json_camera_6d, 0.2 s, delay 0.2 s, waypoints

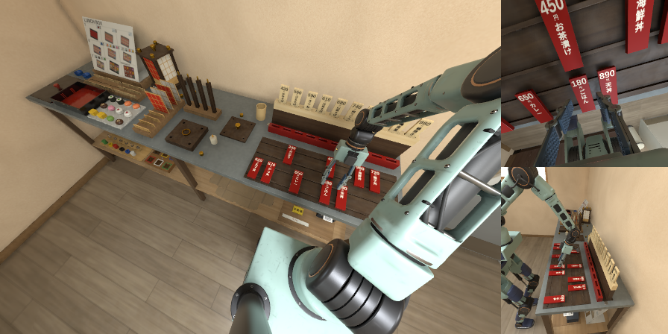R 351 64 718, -14 77 62, 92 33 -20, 55. Base. Camera 718, 0 -53 -85
{"arm": {"position": [0.351, 0.064, 0.718], "rotation": [0.359, -0.549, 0.754, 0.923, 0.327, -0.202], "gripper": 0.055}, "base": [0.000, 0.000, 0.000]}

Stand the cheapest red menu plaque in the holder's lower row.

{"arm": {"position": [0.349, 0.080, 0.744], "rotation": [0.361, -0.552, 0.752, 0.923, 0.327, -0.202], "gripper": 0.055}, "base": [0.000, 0.000, 0.000]}
